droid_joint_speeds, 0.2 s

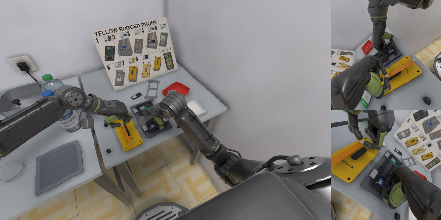R joints 19 16 -21 119 14 -99 18, 445 -143 12, -8 -3 -100, 98 17 -8, 0, tips 17 35 106, 19 53 107, 7 45 63, -10 43 56, -22 41 51. L joints 73 27 -81 88 92 -57 -29, 479 -3 48, 0 0 -100, -11 99 0, 2, tips 18 -34 106, 19 -57 108, 7 -45 64, -10 -42 56, -22 -42 51. Torso joints 361. Base. Head -23 49. Camera 92 -31 537, 60 -26 -75, -39 -92 0

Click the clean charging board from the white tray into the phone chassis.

[-0.01, 0.00, 0.00, -0.01, 0.00, 0.02, 0.00, 1.00, 0.000, 0.000, 0.000, 0.000, 0.000, 0.000, 0.000, 0.000, 0.000, 0.000, 0.000, 0.000, 0.000, 0.000, 0.000, 0.00, 0.00, 0.00, 0.00, 0.00, 0.00, 0.00, 1.00, 0.000, 0.000, 0.000, 0.000, 0.000, 0.000, 0.000, 0.000, 0.000, 0.000, 0.000, 0.000, 0.000, 0.000, 0.000, 0.000, 0.000, 0.000, 0.00, 0.00, 0.00]
